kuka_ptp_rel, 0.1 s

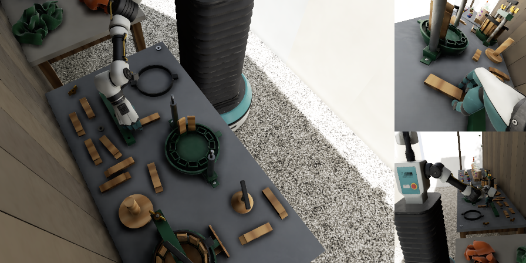R joints 7 49 70 75 -53 -28, 431 -531 17, -2 18 -98, 100 10 0, 21, tips 15 22 124, 15 72 126, 6 44 74, -10 41 66, -21 39 59. Torso joints 373. Base. Camera 1122 -530 1104, -45 17 -87, 37 93 -1

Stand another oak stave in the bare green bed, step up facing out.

GRIP(14.7)
SET_index({index_x 0.0, index_y -1.1, index_z 0.8})
